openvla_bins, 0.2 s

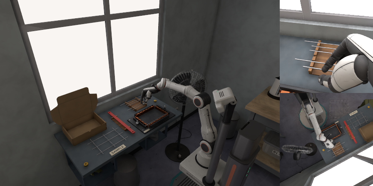R 28 91 1825, -41 90 14, -56 -37 74, 0, tips 21 51 177, 23 82 179, 9 62 106, -14 57 94, -30 55 85. Base. Camera 1101, 0 -86 -51

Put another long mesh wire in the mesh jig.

108 122 156 138 122 135 0 128 128 128 128 128 128 128 128 128 128 128 128 128 128 128 128 128 128
